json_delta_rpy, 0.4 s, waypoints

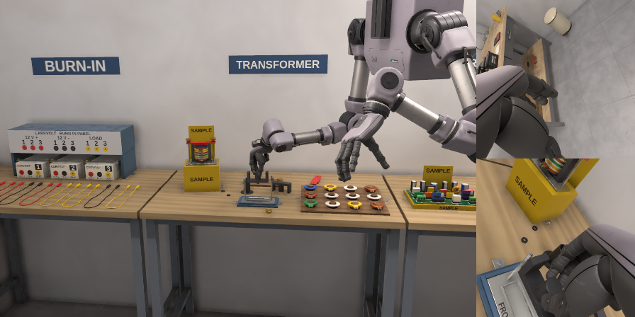R 408 -380 129, -1 0 -100, 22 -98 0, 15, tips 15 32 124, 22 63 125, 5 61 125, -12 43 56, -28 40 51. L 361 395 351, -16 28 -95, -99 -2 16, 96, tips 15 12 123, 26 -105 124, 5 -106 125, -16 -106 122, -40 -102 103. Base. Camera 932 1404 686, -23 -94 -26, -97 24 -2

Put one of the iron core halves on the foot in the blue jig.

{"right": {"position": {"x": -0.5, "y": 0.0, "z": -67.8}, "rotation": {"roll": 0.0, "pitch": -0.2, "yaw": 0.1}, "grip": 0.00, "thumb": {"thumb_x": 3.2, "thumb_y": 27.1, "thumb_z": -11.0}, "index": {"index_x": -1.0, "index_y": -15.2, "index_z": -5.3}, "middle": {"middle_x": 0.0, "middle_y": -14.4, "middle_z": -7.1}, "ring": {"ring_x": 0.1, "ring_y": 0.1, "ring_z": 0.0}, "little": {"little_x": 0.2, "little_y": 0.1, "little_z": 0.0}}, "left": {"position": {"x": 0.0, "y": -0.1, "z": 0.1}}, "base": {"forward": 0.2, "left": -0.1, "turn_left": 0.0}}
